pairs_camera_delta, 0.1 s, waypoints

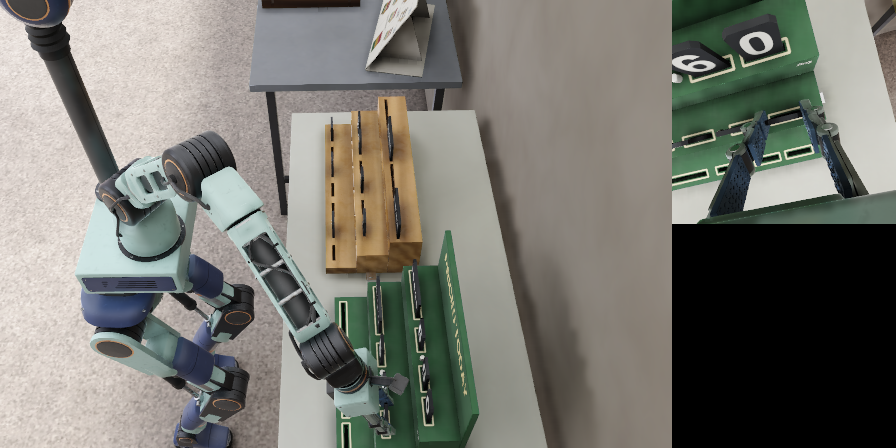R 91 352 1186, 37 57 74, 1 79 -61, 43. Base. Camera 1310, -1 -61 -79

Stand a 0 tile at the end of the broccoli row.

position x=+0 y=+4 z=+5 rotation rx=+0.0 ry=-0.4 rz=+0.4 grip=-6 | base forward=+0 left=+0 turn_left=+0.0
